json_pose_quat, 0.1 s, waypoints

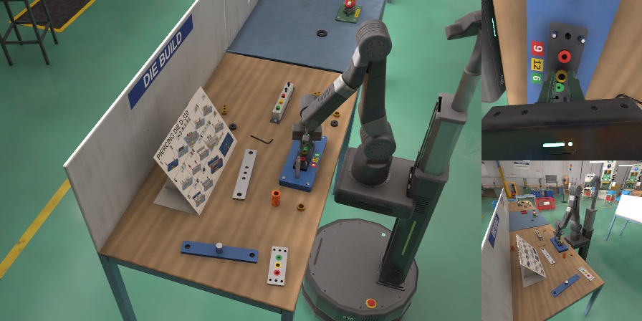R 324 15 73, 0 0 -100, 97 25 0, 19. Base. Camera 82 1444 1493, 24 -65 -72, -95 -32 -2
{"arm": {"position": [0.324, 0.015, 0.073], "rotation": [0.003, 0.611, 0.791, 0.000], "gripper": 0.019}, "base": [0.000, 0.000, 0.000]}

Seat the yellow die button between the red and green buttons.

{"arm": {"position": [0.324, 0.015, 0.059], "gripper": 0.000}}
